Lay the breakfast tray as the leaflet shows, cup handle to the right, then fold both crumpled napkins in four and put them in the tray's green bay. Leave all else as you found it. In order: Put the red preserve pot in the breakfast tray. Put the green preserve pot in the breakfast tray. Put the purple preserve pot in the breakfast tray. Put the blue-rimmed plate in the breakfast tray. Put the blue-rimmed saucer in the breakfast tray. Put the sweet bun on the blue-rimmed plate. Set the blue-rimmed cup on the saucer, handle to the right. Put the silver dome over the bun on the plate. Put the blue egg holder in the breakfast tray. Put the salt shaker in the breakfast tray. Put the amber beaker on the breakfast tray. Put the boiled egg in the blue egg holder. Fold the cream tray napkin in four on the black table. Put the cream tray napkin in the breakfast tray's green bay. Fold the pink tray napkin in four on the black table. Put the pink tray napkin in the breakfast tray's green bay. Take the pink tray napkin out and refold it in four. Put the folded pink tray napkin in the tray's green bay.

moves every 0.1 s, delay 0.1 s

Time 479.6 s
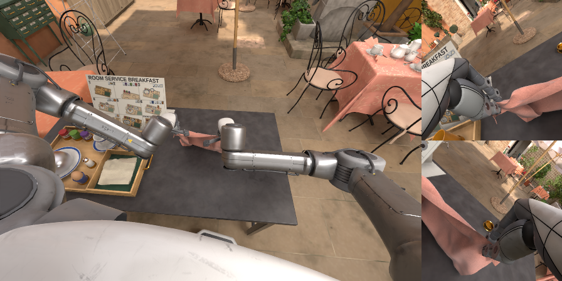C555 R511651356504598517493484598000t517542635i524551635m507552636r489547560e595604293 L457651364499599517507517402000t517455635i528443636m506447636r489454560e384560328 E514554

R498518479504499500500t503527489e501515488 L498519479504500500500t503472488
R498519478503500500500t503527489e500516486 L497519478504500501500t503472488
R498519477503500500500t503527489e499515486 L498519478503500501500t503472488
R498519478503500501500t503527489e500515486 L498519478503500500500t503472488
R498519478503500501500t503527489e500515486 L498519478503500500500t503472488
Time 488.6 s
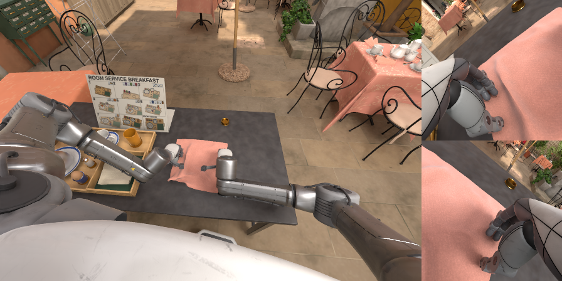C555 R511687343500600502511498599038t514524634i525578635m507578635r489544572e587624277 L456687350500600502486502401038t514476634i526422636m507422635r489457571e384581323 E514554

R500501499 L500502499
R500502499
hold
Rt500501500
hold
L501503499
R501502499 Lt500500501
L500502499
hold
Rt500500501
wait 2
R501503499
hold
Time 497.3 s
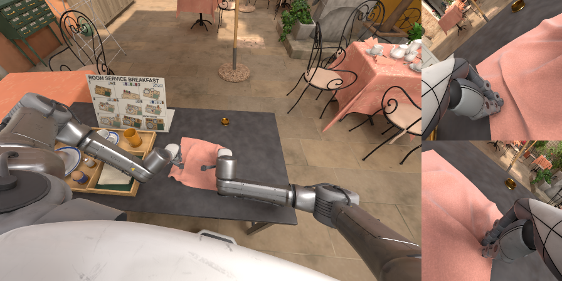C555 R511686343500600502511498599000t517541636i526555636m509554637r489546560e587624277 L456686349500600502486502401000t518453635i528448635m507454633r489453560e384581323 E514554

Rt504529488 L502489501t503476490
Rt504529488 L502491501t503476489
Rt504529488 L501495500t503476489
Rt504529489 Lt503476489
Rt504529489 Lt500501500i498497501m500492503r500502504
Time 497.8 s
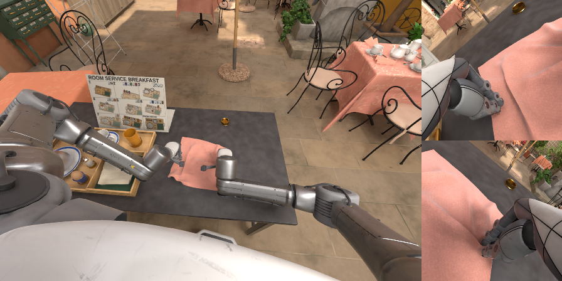C555 R511686343500600502511498599000t517541636i526555636m509554637r489546560e587624277 L456683350500600501486501401000t518453635i528448635m507454633r489453560e384579323 E514554

Rt504529488 Lt500502500m499491503r500503507
Rt504529488 L502499499t500503500i500494502m500490503r500501506
Rt504529488 L504499502t498509500i501491501m500484503r500501505
Rt504529488 L507499504t497520500i502482501m500474504r500501504
Rt504529488 L508499505t496524500i500483499m500473503r500501504
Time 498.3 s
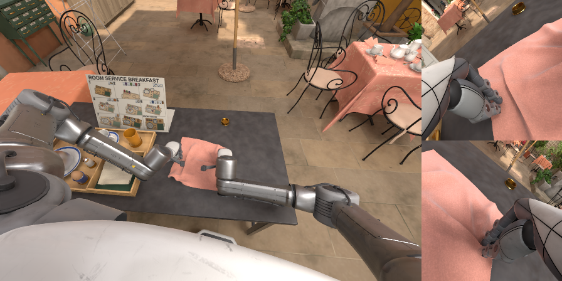C555 R511686343500600502511498599000t517541636i526555636m509554637r489546560e587624277 L458683351500600501486501401008t516462635i527438638m506437636r489456569e385579324 E514554

Rt504529489 L507499505i499482499m500483500
Rt504529489 Li499488498
Rt504529488 L502499500i499494499
Rt504529488
Rt504529488 Lt500499500m500500499
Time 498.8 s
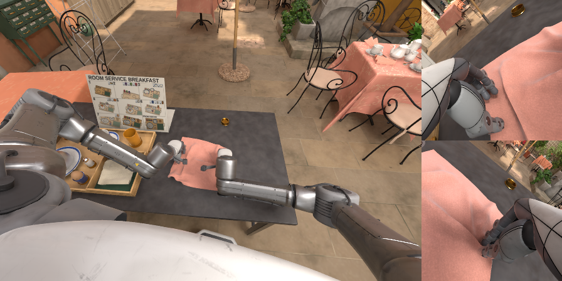C555 R511686343500600502511498599000t517541636i526555636m509554637r489546560e587624277 L459683352500600501486501401042t514478634i526420635m506420635r489456571e386579325 E514554

Rt504529488 Lt500499500
Rt504529489
Rt504529489
Rt504529488
Rt504529488
Rt504529488
Rt504529488
Rt504529489
Rt504529489
Rt504529488
Rt504529488 L501501499
Rt504529488 L501505499499500500500
Rt504529488 L500507499
Rt504529488 L500504499e503501502
Rt504529489
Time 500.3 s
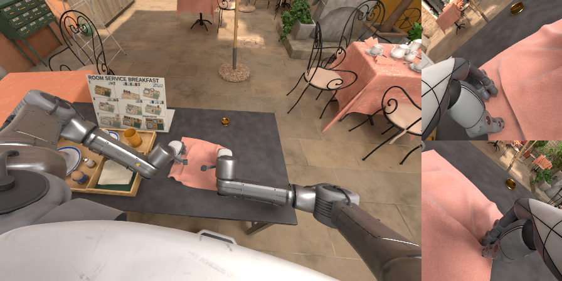C555 R511686343500600502511498599000t517541636i526555636m509554637r489546560e587624277 L459686352500600500486500401042t514478634i526420635m506420635r489456571e387580325 E514554

Rt504529489
Rt504529489
Rt504529488 L501500499
Rt504529488 L501503499
Rt504529488 L501505499
Rt504529488 L500504499
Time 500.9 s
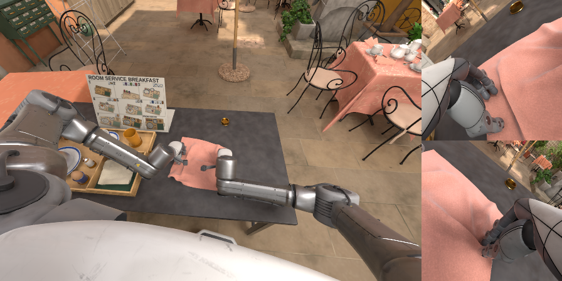C555 R511686343500600502511498599000t517541636i526555636m509554637r489546560e587624277 L459687352500600501486501401042t514478634i526420635m506420635r489456571e387581325 E514554

Rt504529488 L500504499
Rt504529488
Rt504529488 Li499500500m501500500
Rt504529489 L500503499
Rt504529489
Rt504529488 Lm500500501
Rt504529488
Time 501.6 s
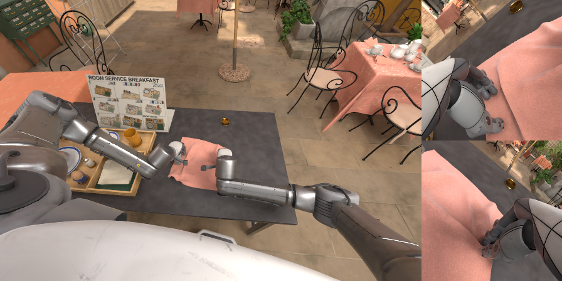C555 R511686343500600502511498599000t517541636i526555636m509554637r489546560e587624277 L459687353500600501486501401042t514479634i525421636m507421635r489456571e387581325 E514554

Rt504529488
Rt504529488 Lt500499500
Rt504529488 Li501500501
Rt504529489
Rt504529489 Lt500498500
Rt504529488 Li500499500
Rt504529488
Rt504529488
Rt504529488 Lt501497500i500503500m500503500
Rt504529488 Lt501494500i500505500m500505500
Rt504529489 Li500505500m500505500
Rt504529489 Li500506500m500505500
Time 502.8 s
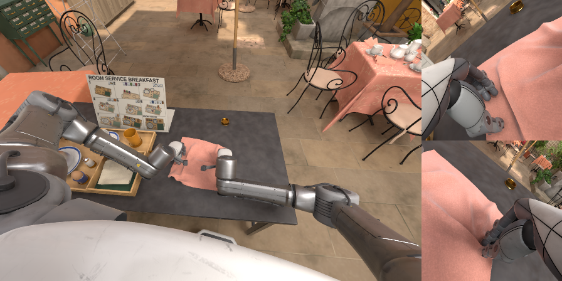C555 R511686343500600502511498599000t517541636i526555636m509554637r489546560e587624277 L459687353500600500486500401036t514477635i525425636m507425635r489456571e387581325 E514554

Rt504529488 Lt501494500i500506500m500505500
Rt504529488 Lt501493500
Rt504529488
Rt504529488 Lt501492499
Rt504529488 Lt501489498i500504499m500504499
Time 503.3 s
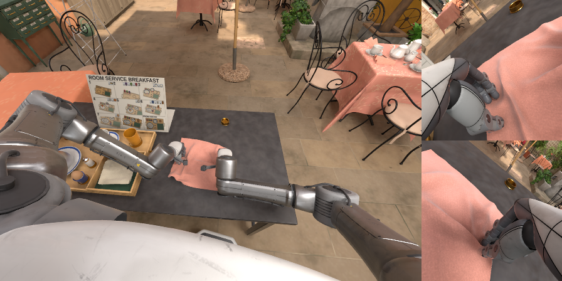C555 R511686343500600502511498599000t517541636i526555636m509554637r489546560e587624277 L459687352500600500486500401030t514476635i525430636m507430635r489456571e387581326 E514554

Rt504529488 L501503500t502481496i499508498m499507498r500500497
Rt504529489 Lt502478494i499510497m499510496
Rt504529489 Lt502482495i499507498m500506498r500500497
Rt504529488 Lt500495499i500502500r500500497
Rt504529488 L500501498t498504502i500499502m500499502r500500497
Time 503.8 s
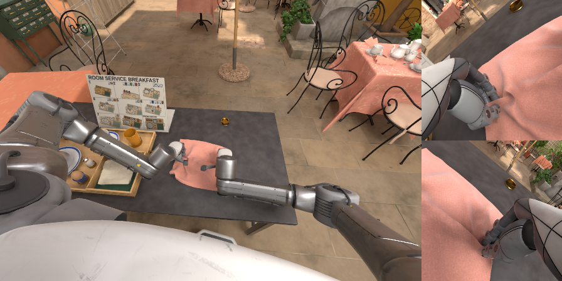C555 R511686343500600502511498599000t517541636i526555636m509554637r489546560e587624277 L459687352500600500486500401001t518456631i525440633m507439632r489456567e387581325 E514554

Rt504529488 L500502498t498506502m500498502r500500497
Rt504529488 L500503498i501498501r500499497
Rt504529489 Lt499503501i501499501m500500501
Rt504529489 L500504498t499503501i501498501m500499501r500499500
Rt504529488 Lr500500502
Rt504529488 Lt499504501r500500503
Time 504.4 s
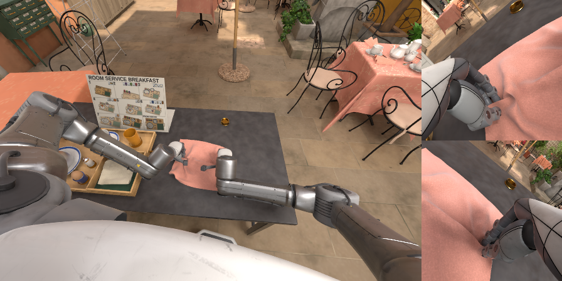C555 R511686343500600502511498599000t517541636i526555636m509554637r489546560e587624277 L459687353500600501486501401005t517461632i525440634m506438634r489455564e387581325 E514554

Rt504529488 Lr500501503
Rt504529488 Lr500501503
Rt504529488 Li501497501
Rt504529489 Lt499502501i500498501m500500501r500500502
Rt504529489 Lt500494499i500502500m500503499r500499500
Rt504529488 L500503498t501487496i499505498m500506497r500499497
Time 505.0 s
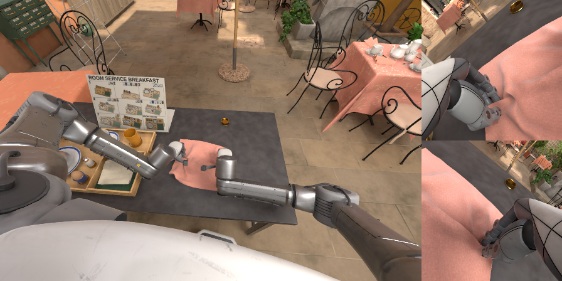C555 R511686343500600502511498599000t517541636i526555636m509554637r489546560e587624277 L459687353500600501486501401003t517459632i525441634m506440634r489456568e387581325 E514554

Rt504529488 Lt501483493i499508497m500508496
Rt504529488 Lt501485494r500500497
Rt504529488 Lt501485495r500499497
Rt504529488 Lt501485495m499506498
Rt504529488 Lt501485494i498507498r500499497
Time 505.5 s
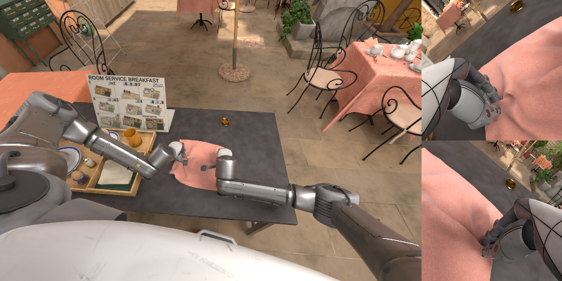C555 R511686343500600502511498599000t517541636i526555636m509554637r489546560e587624277 L459687353500600501486501401000t517457632i525442634m507442633r489455563e387581325 E514554

Rt504529489 L501503498t501484494i498508498m499507498r500499497
Rt504529489 Lt501484494
Rt504529488 Lt501483494i499509497m500507497
Rt504529488 Lt501482493m500508496
R501502499t504529488 L500502498t501482493
R501500499t504529488 L500500498500501500500t502482493i498509497
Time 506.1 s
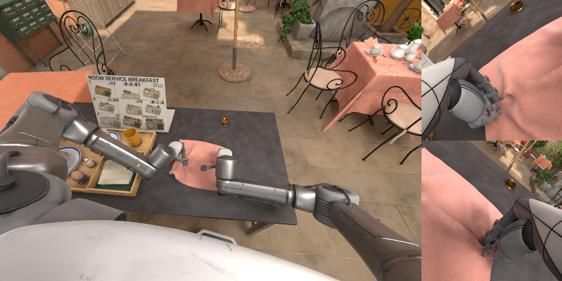C555 R511686343500600502511498599000t517541636i526555636m509554637r489546560e587624277 L459687353500600501486501401000t517458633i526443634m507443633r489454561e387581325 E514554

R501496499500501500500t504529488 L500497498t502482493
R502492498501502500500t504529488 L499493498501500500500t502482493
R502488498t504529488 L498487498t502481493i498510496
R502485497501502500500t504529488 L497483497502500500500t502482493
R502482497t504529488 L498482497t502482493
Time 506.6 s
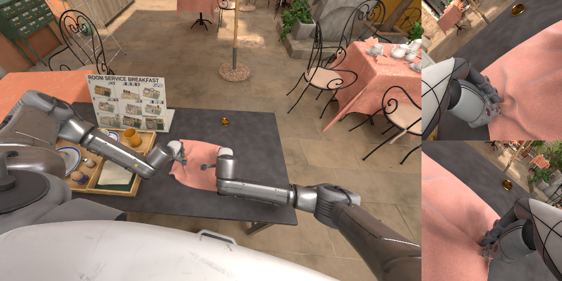C555 R512682342500600503514497599000t517541636i526555636m509554637r489546560e588624276 L458682352500600502485502401000t517457633i526443635m507444633r489454561e384579323 E514554

R502483497t504529488 L497483497t502482493m499508497e495488500
R503483498t504529488 L496483497t502482493e494486500
R503483498t504529488 L496483496t502482493e493487499
R503483497t504529488 L495483495t502481492i497510496m498508496e494487499
R502483496t504529488 L496483495t502481492
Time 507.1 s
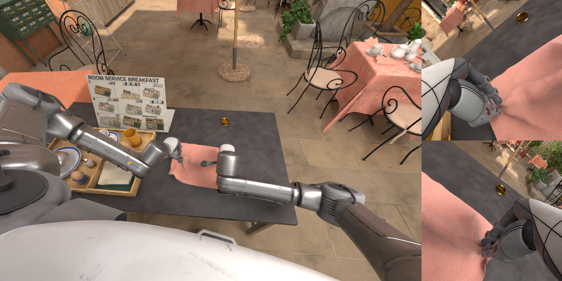C555 R513672341500600503514497599000t517541636i526555636m509554637r489546560e590622277 L456673350501600503485503401000t517457633i526443635m507445634r489454561e381572323 E514554

R502483496t504529488e503494505 L497482495t502481492
R501483495t504529488e503494506 L498483495t502481492
R501483495t504529488 L498482495t502481492
R501483496t504529488 L499482495t502481492
R501483496t504529488 L499482495t502481492
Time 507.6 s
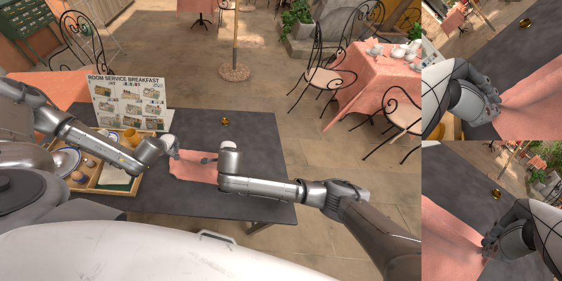C555 R513665340500600503514497599000t517541636i526555636m509554637r489546560e592620279 L455665348501600503485503401000t518456633i526443635m506445633r489454561e377566321 E514554

R500483495t504529488 L499483494t502482492
R501483495t504529488 L500483494t502482492
R501483495t504529488 L500482494t502482492
R500484495t504529488e500495506 L500483495t502482493e497488499
R500486495t504529488e500495506 L500485495t502482493e498489500
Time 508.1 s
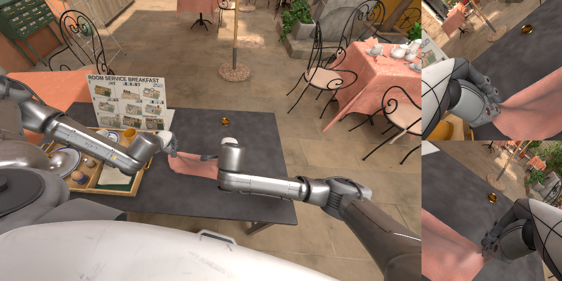C555 R513656338500600503514497599000t517541636i526555636m509554637r489546560e592619281 L454657346501600503485503401000t518456633i526443635m506445633r489454561e374561320 E514554

R500488496t504529488e500496505 L500488496t502482493
R501491497t504529488 L500491497t502482493
R501495498t504529488 L500494498t502482493i497511496
Rt504529488 L501497498t502482492
R501499499t504529488 Lt502481493
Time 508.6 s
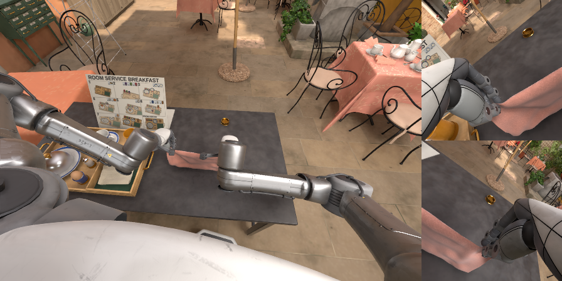C555 R513653337501600503514497599000t517541636i526555636m509554637r489546560e592618282 L454653345501600503485503401000t518456633i525443635m506445633r489454561e374558319 E514554

Rt504529488 Lt502481492m500508496
Rt504529488 Lt502481492
Rt504529488 Lt502481492
Rt504529488 Lt502481492i497512495
Rt504529488 Lt502481492
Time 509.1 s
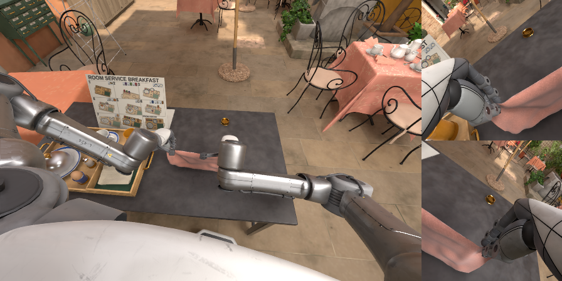C555 R513653337501600503514497599000t517541636i526555636m509554637r489546560e592617282 L454653345500600503485503401000t518456633i525443635m507445633r489454561e374558319 E514554

Rt504529488 Lt502481492
Rt504529488 Lt502481492
Rt504529488 Lt502481492
Rt504529488 Lt502481492
Rt504529488 Lt502481492
Rt504529488 Lt502481492
Rt504529488 Lt502481492
Rt504529488 Lt502481492
Rt504529488 Lt502481492
Rt504529488 Lt502481492
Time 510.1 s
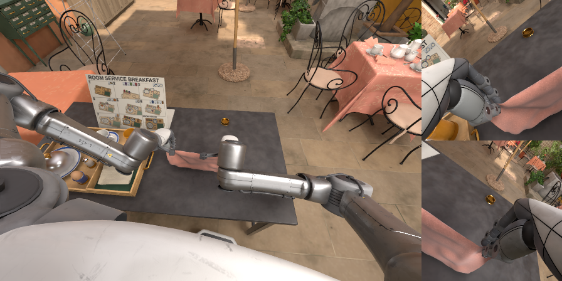C555 R513653337501600503514497599000t517541636i526555636m509554637r489546560e592617282 L454653345500600503485503401000t518456633i525443635m507446633r489454561e374558319 E514554

Rt504529488 Lt502481492
Rt504529488 Lt502481492
Rt504529488 Lt502481492
Rt504529488 Lt502481492
Rt504529488 Lt502481492
Rt504529488 Lt502481492
Rt504529488 Lt502481492
Rt504529488 Lt502481492
Rt504529488 Lt502481492
Rt504529488 Lt502481492
Rt504529488 Lt502481492
Rt504529488 Lt502481492
Rt504529488 Lt502481492
Rt504529488 Lt502481492
Rt504529488 Lt502481492
Rt504529488 Lt502481492
Rt504529488 Lt502481492
Rt504529488 Lt502481492
Rt504529488 Lt502481492
Rt504529488 Lt502481492
Rt504529488 Lt502481492
Rt504529488 Lt502481492
Rt504529488 Lt502481492
Rt504529488 Lt502481492
Rt504529488 Lt502481492
Rt504529488 Lt502481492
Rt504529488 Lt502481492
Rt504529488 Lt502481492
Rt504529488 Lt502481492
Rt504529488 Lt502481492
Rt504529488 Lt502481492
Rt504529488 Lt502481492
Rt504529488 Lt502481492
Rt504529488 Lt502481492
Rt504529488 Lt502481492
Rt504529488 Lt502481492
Rt504529488 Lt502481492
Rt504529488 Lt502481492
Rt504529488 Lt502481492
Rt504529488 Lt502481492
Rt504529488 Lt502481492
Rt504529488 Lt502481492
R500497500t504529488 L501497500t502481492
R501495502t504529488 L501495502t502481492
R501492504t504529488 L501492504501500500500t502481492
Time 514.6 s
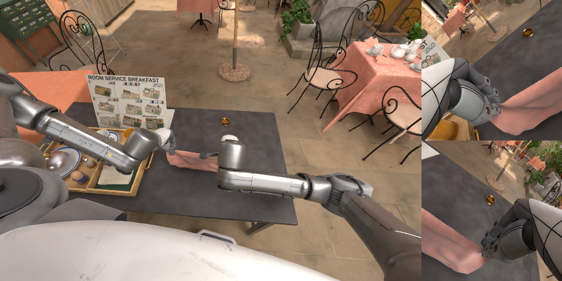C555 R513652338501600503514497599000t517541636i526555636m509554637r489546560e592617282 L454652346500600503485503401000t518456633i525443635m507446633r489454561e374558319 E514554

R502490506t504529488 L502490506t502481492
R502488509t504529488 L503488510t502481492
R503489513501500500500t504529488 L503489513t502481492
R504492516t504529488 L503492516t502481492
R504495518t504529488 L503495518t502481492
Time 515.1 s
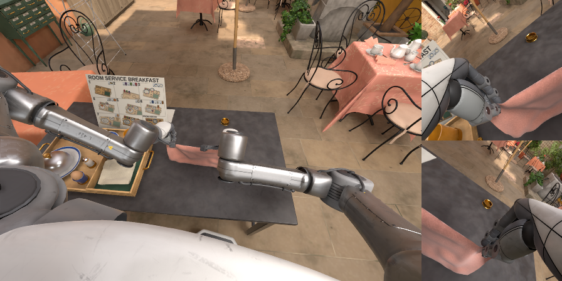C555 R514647344501600504514496599000t517541636i526555636m509554637r489546560e592614286 L455648352500600503485503401000t518456633i525443635m507446633r489454561e374554320 E514554

R504498519t504529488e500491509 L504497519t502481492e507494507
R504500519t504529488e499491509 L504499519t502481492e508495508
R504501519t504529488e499493507 L504500519t502481492e508498508
R503504516t504529488e498496504 L503503517t502481492e507502506
R501510507t504529488e498500500 L502509508t502481492e505507505
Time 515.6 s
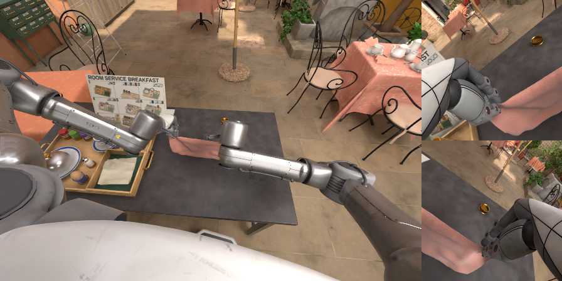C555 R515648354501600503514497599000t517541636i526555636m509554637r489546560e591611289 L456648362500600503485503401000t518456633i525443635m507446633r489454561e377552323 E514554

R500515497t504529488 L500514498t502481492e503512502
R499515489502500500500t504529488 L499515489502500500500t502481492e501514500
R499514484503500500500t504529488 L499514484503500499500t502481492e498515497
R499512482503500500500t504529488 L499512482504500499500t502481492e498516496
R499511481503500500500t504529488 L498512481504500499500t502481492e497516495
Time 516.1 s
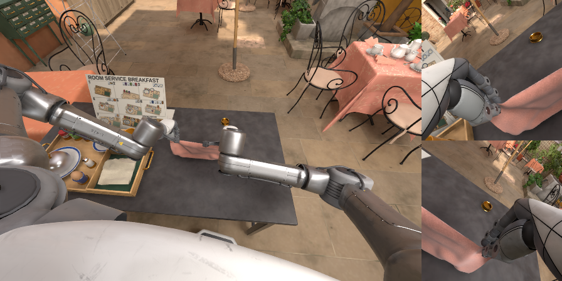C555 R515656349501600507514493599000t517541636i526555636m509554637r489546560e592615285 L456656357501600507485508401000t518456633i525443635m507446633r489454561e377559322 E514554

R498511481503500500500t504529488 L498511481503499500500t502481492
R498511482503500500500t504529488 L498511482503500500500t502481492
R498513482504500499500t504529488 L498512482504500500500t502481492
R499512482505500499500t504529489 L498513482505500499500t502481492
R498513482505500499500t504529489 L498513482505500499500t502481492
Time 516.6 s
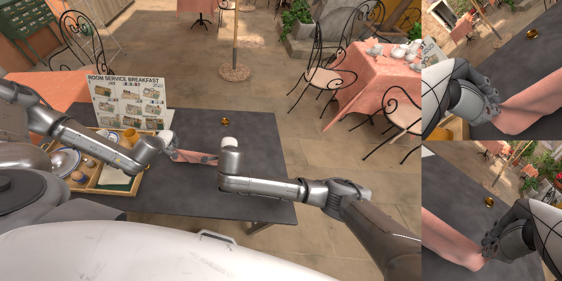C555 R513662340502599514514486598000t517541636i526555636m509554637r489546560e592621278 L454663349502599514486515402000t518456633i525443635m507446633r489454561e376568319 E514554

R498513483505500499500t504529488 L498513482505500499500t502481492
R498514483505500499500t504529488e500508490 L499514482505500499500t502481492e502518496
R499514483505500500500t504529488e501507490 L499514483505500500500t502481492
R499514483505500500500t504529488e500508488 L499514483505500500500t502481492
R499514483504500500500t504529488e499508488 L498514483504500500500t502481492
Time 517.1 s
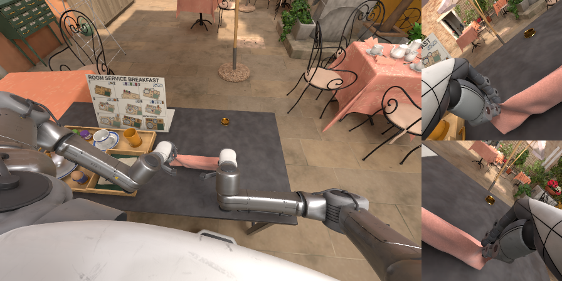C555 R512669333503597522514478596000t517541636i526555636m509554637r489546560e592625272 L453669342503597522486522404000t518456633i525443635m507446633r489454561e376578316 E514554

R498513483504500499500t504529488 L498514483504500499500t502481492
R498513483505500499500t504529488 L498513483505500499500t502481492
R498514483505500500500t504529488 L498513483505500499500t502481492
R499514483505500500500t504529488 L499513483505500500500t502481492
R499514483505500499500t504529488 L499514482505500500500t502481492
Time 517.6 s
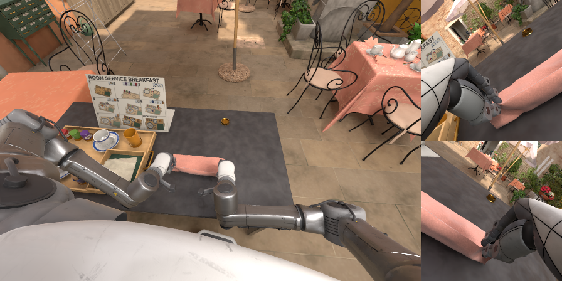C555 R511676325504595530514470594000t517541636i526555636m509554637r489546560e591630265 L452676334505595530486530406000t518456633i525443635m507446633r489454561e377588312 E514554

R498513483505500499500t504529488e497506490 L498513482506500499500t502481492e504519492
R498512482505500499500t504529488e497506491 L498512483505500499500t502481492
R498510483505500500500t504529488e497506491 L498510483504500499500t502481492
R499508485504500500500t504529488e498505491 L499508485504500500500t502481492
R499506487503500500500t504529488 L499506487504500500500t502481492
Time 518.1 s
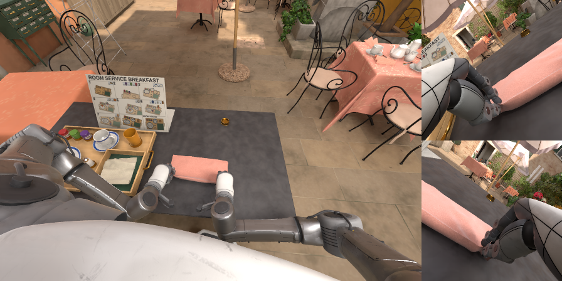C555 R510682318505592538513462591000t517541636i526555636m509554637r489546560e590633260 L451682326506592538487539409000t518456633i525443635m507446633r489454561e378596308 E514554

R499504490502500499500t504529488 L500505490t502481492
R500503493502500500500t504529488 L500503493502500500500t502481492
Rt504529488 Lt502481492
Rt504529488 Lt502481492
Rt504529488 Lt502481492
